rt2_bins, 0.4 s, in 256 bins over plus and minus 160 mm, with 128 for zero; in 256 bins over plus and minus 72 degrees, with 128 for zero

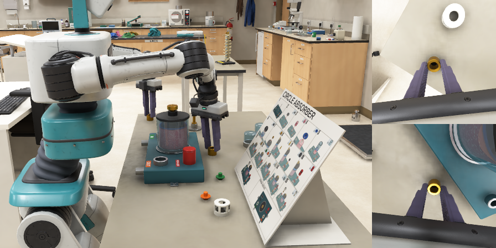R 474 95 32, 11 9 -99, -64 77 0, 30. L 274 574 31, 0 0 -100, 64 -77 0, 30. Base. Camera 214 -1178 506, 12 95 -29, 99 -13 -1

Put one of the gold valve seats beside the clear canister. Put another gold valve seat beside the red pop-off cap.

0 119 107 169 127 127 122 210 130 103 161 129 129 128 212 128 128 128
